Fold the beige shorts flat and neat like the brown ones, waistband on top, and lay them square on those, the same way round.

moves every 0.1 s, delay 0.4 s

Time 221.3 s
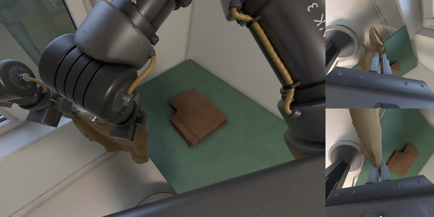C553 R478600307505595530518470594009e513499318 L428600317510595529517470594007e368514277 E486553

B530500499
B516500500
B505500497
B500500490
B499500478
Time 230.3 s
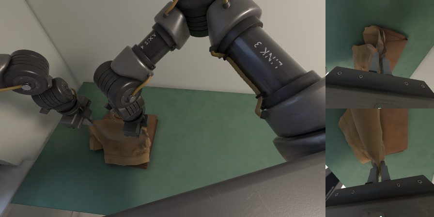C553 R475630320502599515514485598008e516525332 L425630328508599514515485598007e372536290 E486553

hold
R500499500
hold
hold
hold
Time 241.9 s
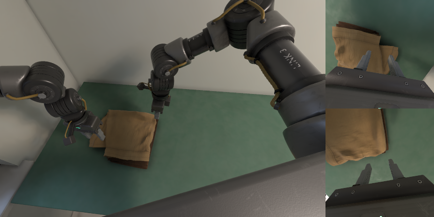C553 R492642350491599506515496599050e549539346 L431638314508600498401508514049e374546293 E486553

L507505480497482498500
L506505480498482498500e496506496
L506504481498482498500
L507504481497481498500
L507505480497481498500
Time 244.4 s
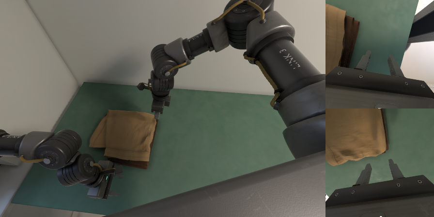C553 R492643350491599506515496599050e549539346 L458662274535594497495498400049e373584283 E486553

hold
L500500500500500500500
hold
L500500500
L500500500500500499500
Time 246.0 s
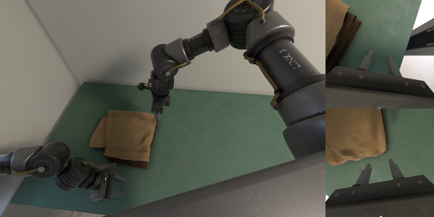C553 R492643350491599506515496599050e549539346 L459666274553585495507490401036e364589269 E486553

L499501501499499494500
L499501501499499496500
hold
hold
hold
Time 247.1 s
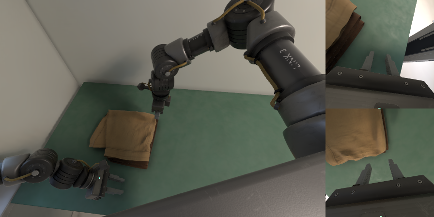C553 R492643350491599506515496599050e550539346 L457667275567574494509484402033e358591258 E486553

R525493485499498499508 L491485499499502508510
R527492484 L490484500499502508500
R526492484500498499507 L490483500499502508509
R526492483 L489483499499502508500
R526492484500498499508 L489484499498502509510
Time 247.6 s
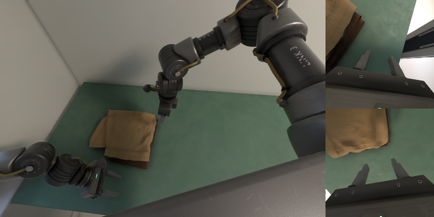C553 R500640345491599505514497599071e556537346 L454662275560579492508484402059e357587261 E486553

R526493483e520490496 L489484499498502508500e505477519
R526493484499498499508 L490483500499502508510e505477519
R526492484 L490484499499502508500
R526492483500498499507 L489484499498502508509
R526492483 L489484499498503508500
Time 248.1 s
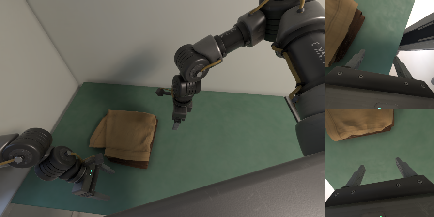C553 R515636336492600505510496599088e570533345 L448653275547588488507482402081e358575270 E486553

R525493484499498499505 L490484500499503508507
R522494486 L491486500499502507500
R519495489500499500503 L493488499499501506503
R514496491500499500500 L494491499499501505500
R510497493 L496494499499501504500
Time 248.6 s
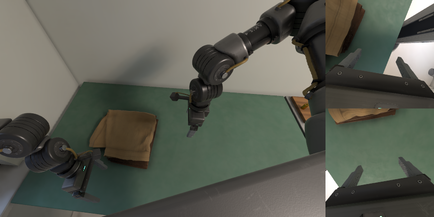C553 R528632327493600504507496600107e581529342 L443644274533593484506481402107e361564278 E486553

R505498496 L497497500
hold
hold
hold
hold
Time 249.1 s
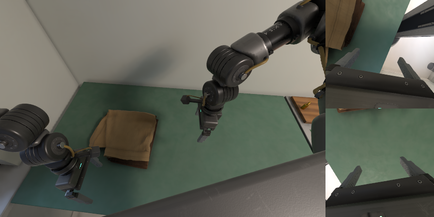C553 R534630323493600504506497600110e587528340 L440640274526595482506480402110e363559282 E486553

hold
hold
hold
R500500500
hold
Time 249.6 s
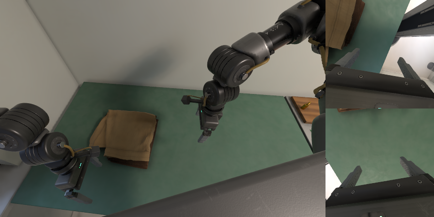C553 R534630323493600503506497600110e587528340 L440640274526595482506480402110e363559282 E486553

hold
hold
hold
hold
hold
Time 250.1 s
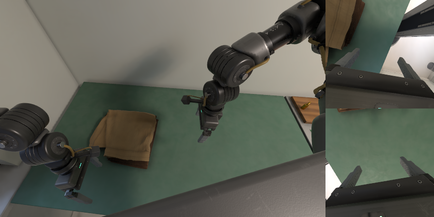C553 R534630323493600503506497600110e587528340 L440640274526595482506480402110e363559282 E486553

done
